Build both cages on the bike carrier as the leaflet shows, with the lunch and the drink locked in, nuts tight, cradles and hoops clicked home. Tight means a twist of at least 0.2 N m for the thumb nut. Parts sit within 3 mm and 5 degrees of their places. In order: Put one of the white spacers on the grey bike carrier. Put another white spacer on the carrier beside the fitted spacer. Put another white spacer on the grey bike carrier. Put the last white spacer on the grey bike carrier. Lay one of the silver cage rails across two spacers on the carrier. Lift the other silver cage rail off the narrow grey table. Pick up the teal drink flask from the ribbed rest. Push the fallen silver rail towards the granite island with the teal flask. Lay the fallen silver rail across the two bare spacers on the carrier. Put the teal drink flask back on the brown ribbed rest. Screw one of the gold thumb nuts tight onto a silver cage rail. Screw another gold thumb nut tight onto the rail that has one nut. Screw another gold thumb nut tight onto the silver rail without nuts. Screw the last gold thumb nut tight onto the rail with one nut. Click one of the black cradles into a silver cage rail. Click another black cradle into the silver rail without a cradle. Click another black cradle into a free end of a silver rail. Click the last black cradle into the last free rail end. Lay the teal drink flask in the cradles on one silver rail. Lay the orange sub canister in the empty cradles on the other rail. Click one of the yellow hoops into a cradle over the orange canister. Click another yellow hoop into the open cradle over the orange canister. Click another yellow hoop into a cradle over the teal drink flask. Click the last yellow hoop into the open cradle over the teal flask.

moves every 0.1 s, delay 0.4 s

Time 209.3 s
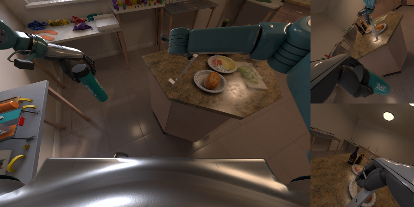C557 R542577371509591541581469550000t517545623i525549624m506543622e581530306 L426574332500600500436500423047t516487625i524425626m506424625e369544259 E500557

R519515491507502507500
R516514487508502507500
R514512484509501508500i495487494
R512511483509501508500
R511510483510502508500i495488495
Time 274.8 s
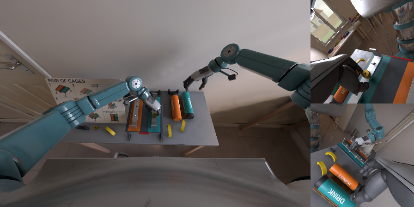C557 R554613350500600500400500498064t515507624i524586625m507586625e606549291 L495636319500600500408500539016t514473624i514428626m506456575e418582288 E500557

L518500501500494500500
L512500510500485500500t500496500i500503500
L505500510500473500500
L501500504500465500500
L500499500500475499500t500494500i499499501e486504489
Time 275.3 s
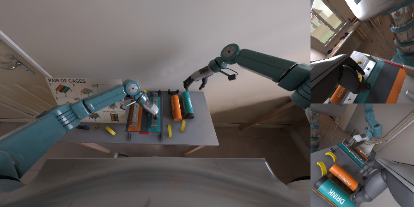C557 R554613350500600500400500498064t515507624i524586625m507586625e607549291 L496637315500600500408500538016t515476625i516434625m506456574e417584287 E500557

L500499500t501496499i500503499m500500499
Lt502493498i501507498m500500497
L500500501500500500500t502490497i502511497
L500500500500501500500t501488497i501512497m500500497
L500500500500506500500t501486496i502514496m500500497
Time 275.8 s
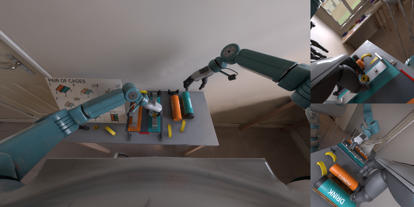C557 R554613350500600500400500498064t515507624i524586625m507586625e607549291 L498637318500600500400500496012t514472625i515434626m506456574e413586283 E500557

L500500500500512500500t501485495i502515495m500500497
L500500501500515500500t501483495i502516495m500500497
L500499500500515500500m500500497
L500499500500515500500t500482494i502517494m500500497
L500500501500515500500t500478493i503521492m500500497
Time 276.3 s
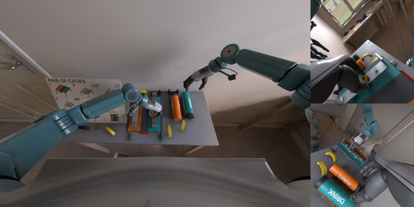C557 R554613350500600500400500498064t515507624i524586625m507586625e607549291 L498637318500600500400500502010t516471624i516436625m506456570e414585284 E500557

L500500501500515500500t500482494i503518494m500500497
L501499501500515501500t500479493i503521492m500500497
L501499501500515501500t501475491i505524490m500499498
L501499501500515500500t501472489i505527488m500499498
L500500500500515500500t502468487i505530486
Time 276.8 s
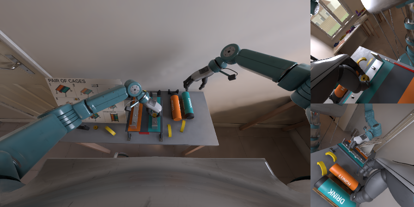C557 R554613350501600500400501498064t515507624i524586625m507586625e607549291 L497637318501600500405501530009t516470624i515437625m506456566e418583288 E500557

L500499499500515500500t503475491i498522491
L501499501501515500500
L502499502501515500500t506472489i504525489
L501499501500515500500t505468487i505529487
L501499501500514500500t504465484i506532484
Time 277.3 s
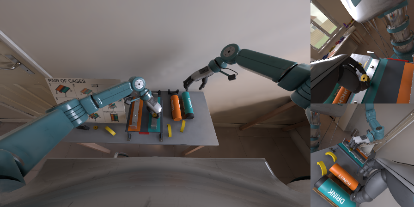C557 R554613350501600500400501498064t515507624i524586625m507586625e607549291 L497637318500600499416500555008t513470624i517438625m506455563e424581292 E500557

L502499501500514500500
L502499501500515500500t501466485
L502499501500515500500t500467485
L502499500501515500500
L502499500501515500500
